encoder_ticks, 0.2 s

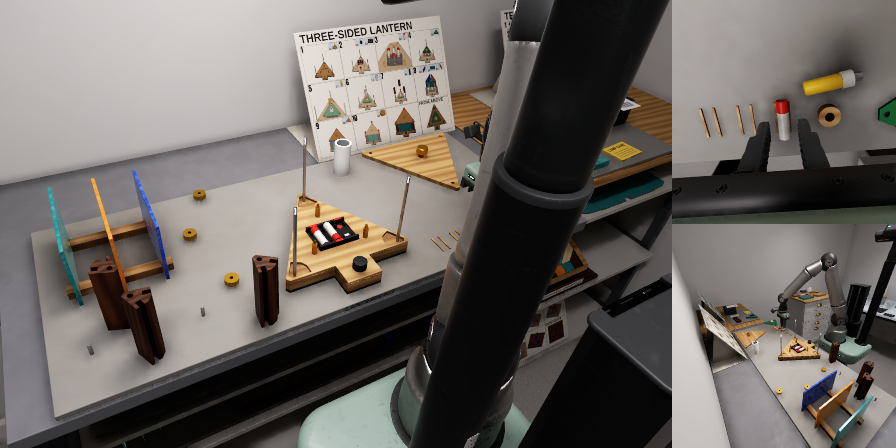R joints 42 15 -4 120 1 44 -47, 328 -299 55, 0 0 -100, 0 -100 0, 28. Torso joints 462. Base. Camera -210 366 660, 66 -40 -63, -48 -88 6
2529,2221,2001,3418,2064,2554,1508,28,462,0,0,2048

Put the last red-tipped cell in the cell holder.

2530,2239,2001,3429,2066,2526,1506,28,462,0,0,2048
